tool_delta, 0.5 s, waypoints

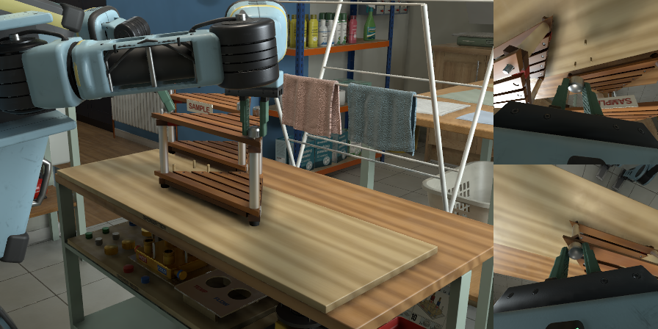R 15 283 1182, 1 100 1, -96 0 29, 26. L -206 301 1535, 41 91 6, -13 0 99, 26. Base. Camera 510, 0 29 96, 100 0 0

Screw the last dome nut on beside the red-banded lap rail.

R500500503500500500474 L488410445519501540474 B500500500
